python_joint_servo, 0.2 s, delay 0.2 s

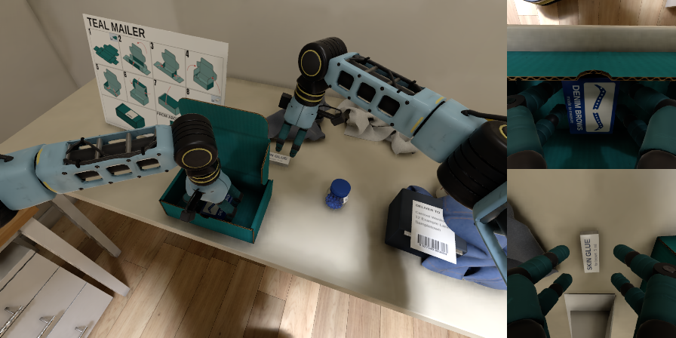R joints 83 17 -79 60 85 -86 -119, 594 -72 866, 4 16 -99, -95 33 2, 46, tips 18 -31 131, 19 31 131, -19 31 131, -19 -31 131. L joints 73 39 -84 113 72 -88 -35, 431 100 813, 8 -3 -100, 30 95 0, 56, tips 18 36 131, 19 -37 131, -19 -37 131, -19 36 131. Torso joints 611. Base. Head 2 50. Camera 132 3 1306, 64 2 -77, 4 -100 0
right.servo_j([1.443, 0.301, -1.385, 1.053, 1.484, -1.498, -2.075])
right.gripper.move(0.046)
right.move_thumb(0.018, -0.031, 0.131)
right.move_index(0.019, 0.031, 0.131)
right.move_middle(-0.019, 0.031, 0.131)
right.move_ring(-0.019, -0.031, 0.131)
left.servo_j([1.278, 0.685, -1.460, 1.966, 1.258, -1.535, -0.606])
left.gripper.move(0.056)
left.move_thumb(0.018, 0.036, 0.131)
left.move_index(0.019, -0.037, 0.131)
left.move_middle(-0.019, -0.037, 0.131)
left.move_ring(-0.019, 0.036, 0.131)
torso.move(0.611)
base.move(0.000, 0.000, 0.000)
head.move(0.036, 0.871)

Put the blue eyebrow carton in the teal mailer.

right.servo_j([1.419, 0.241, -1.395, 0.980, 1.461, -1.453, -2.130])
left.servo_j([1.279, 0.683, -1.459, 1.964, 1.260, -1.537, -0.607])
left.gripper.move(0.078)
left.move_thumb(0.018, 0.047, 0.131)
left.move_index(0.019, -0.047, 0.131)
left.move_middle(-0.019, -0.047, 0.131)
left.move_ring(-0.019, 0.048, 0.131)
